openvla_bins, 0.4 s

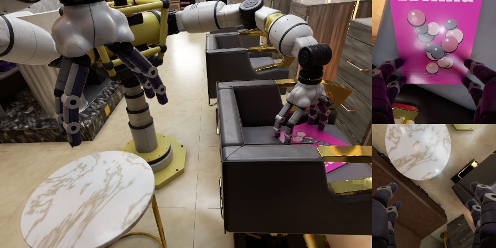R -169 -32 562, 10 84 54, 74 -42 52, 202, tips 29 -117 235, 29 116 235, -29 116 235, -29 -116 235. L 517 27 1044, 10 84 54, -91 30 -29, 169, tips 29 98 235, 29 -97 235, -29 -97 235, -29 99 234. Camera 662, -10 -84 -54

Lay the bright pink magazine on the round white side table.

128 128 128 128 128 128 236 128 136 129 128 119 130 128 119 130 128 137 130 127 121 123 128 128 128 195 128 128 128 128 128 128 128 128 128 128 128 128
